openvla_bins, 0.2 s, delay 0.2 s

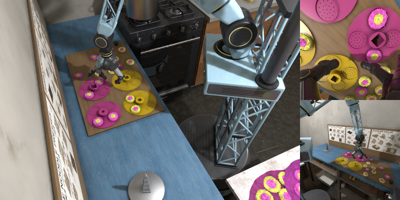R -223 -114 1285, -1 66 75, -90 -34 28, 56, tips 0 -41 164, 30 124 157, 0 38 166, -30 125 156. Base. Camera 947, -1 -66 -75

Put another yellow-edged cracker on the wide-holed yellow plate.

105 109 147 128 133 132 93 128 128 128 128 128 128 128 128 128 128 128 128 128 128 128
